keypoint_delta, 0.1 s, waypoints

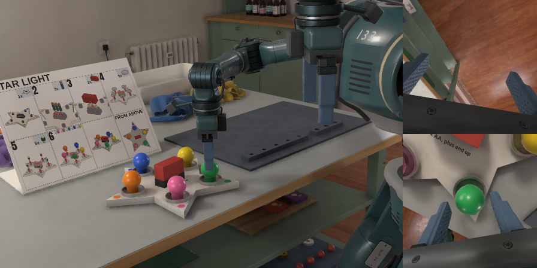R -6 486 1240, 0 100 1, 3 -1 100, 56. L 165 234 807, 0 100 0, 0 0 -100, 110. Base. Camera 562, -2 32 95, 100 5 0

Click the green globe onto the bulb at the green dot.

R503458501500501500500501500 B500500500
